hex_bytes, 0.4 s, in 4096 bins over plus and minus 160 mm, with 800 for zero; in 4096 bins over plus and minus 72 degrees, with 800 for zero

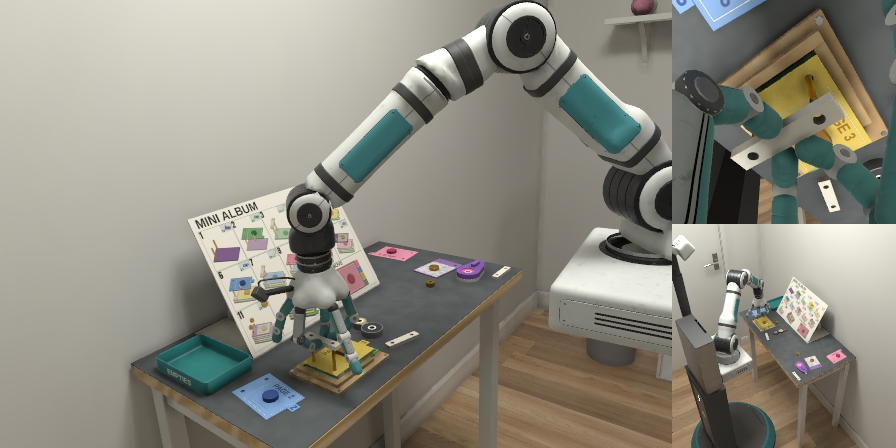R -55 471 835, 2 100 4, 64 -5 76, 15, tips 0 -16 132, 89 -29 145, 9 13 132, -8 13 132, -98 -32 141. Base. Camera 1339, -2 29 96, 100 7 0

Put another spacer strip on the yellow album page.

8037FB843800800800FF98008008008008008008008008007EE7FE806800800800800800800
